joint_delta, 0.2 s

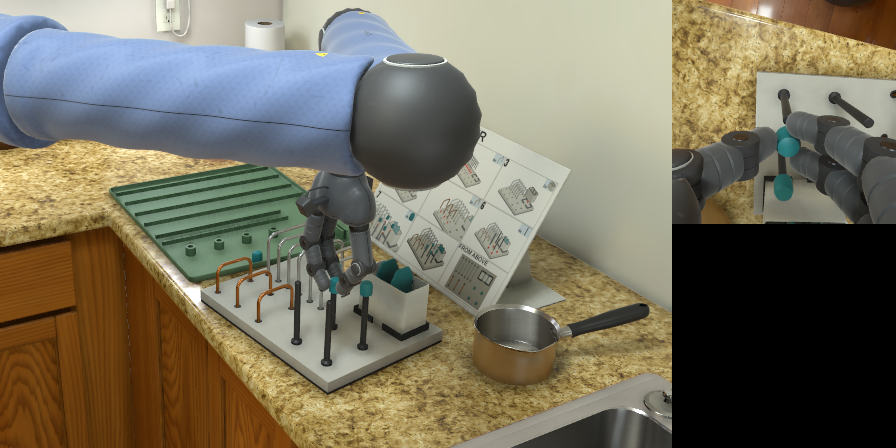R joints 120 81 -123 129 -82 2 61, 512 -493 176, 1 4 -100, 23 97 4, 7, tips 0 -16 176, 15 11 178, -15 16 178. Torso joints 843. Base. Camera -488 -1189 839, 74 52 -43, 59 -81 4

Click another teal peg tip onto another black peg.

R496508500508502499501493t500504499i500499500m500494498 B500500500
